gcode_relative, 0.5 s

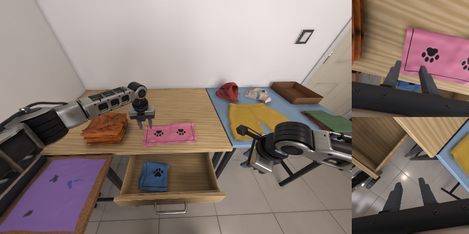R 345 -265 913, 26 0 -96, 82 -52 23, 36. L 547 156 882, 0 0 -100, 7 -100 0, 39. Base. Head 0 42. Camera 124 0 1329, 74 0 -67, 0 -100 0

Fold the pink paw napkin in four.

T1 G91 G1 X-4.0 Y-5.2 Z0.1 A0.0 B0.0 C-0.7 S35.9
T2 G91 G1 X-11.5 Y36.1 Z0.0 A0.0 B-0.1 C3.8 S39.4
M100 (base) 0.0 0.0 -4.6
